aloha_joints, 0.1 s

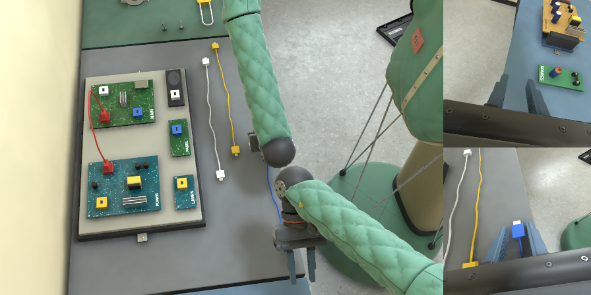R joints 105 2 -125 109 103 -102 10, 565 19 21, 1 -76 -65, -100 0 0, 32. L joints 113 65 -130 131 62 -115 -28, 564 484 96, 0 77 -64, 100 -1 0, 32. Torso joints 638. Base. Camera 786 827 1131, -7 -57 -82, -99 13 -1
[1.970, 1.138, -2.267, 2.289, 1.080, -2.002, -0.481, 0.29, 1.836, 0.027, -2.178, 1.909, 1.798, -1.780, 0.167, 0.29, 0.638, 0.000, 0.000, 0.000]

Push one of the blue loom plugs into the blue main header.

[1.970, 1.138, -2.267, 2.290, 1.079, -2.002, -0.480, 0.29, 1.829, 0.025, -2.181, 1.906, 1.794, -1.779, 0.168, 0.29, 0.638, 0.000, 0.000, 0.000]
